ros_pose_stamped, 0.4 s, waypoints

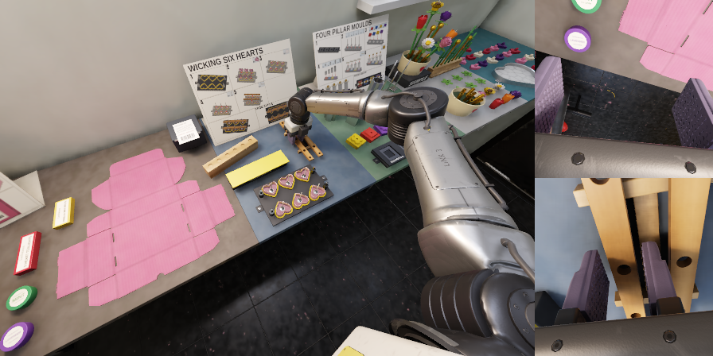R 591 -477 808, 0 0 -100, -17 -99 0, 31. L 620 407 1043, 0 0 -100, 0 -100 0, 94. Camera 215 -42 1399, 42 -32 -85, -61 -79 0
right_pose: {position: {x: 0.5915, y: -0.4768, z: 0.8075}, orientation: {x: -0.996, y: 0.086, z: -0.001, w: 0.000}}
right_gripper: {position: 0.0315}
left_pose: {position: {x: 0.6201, y: 0.4072, z: 1.0431}, orientation: {x: 1.000, y: 0.001, z: 0.000, w: 0.000}}
left_gripper: {position: 0.0940}

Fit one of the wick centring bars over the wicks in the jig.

right_pose: {position: {x: 0.5914, y: -0.4768, z: 0.8076}, orientation: {x: -0.996, y: 0.090, z: -0.001, w: 0.000}}
right_gripper: {position: 0.0125}
left_pose: {position: {x: 0.6201, y: 0.4072, z: 1.0431}, orientation: {x: 1.000, y: 0.000, z: 0.000, w: 0.000}}
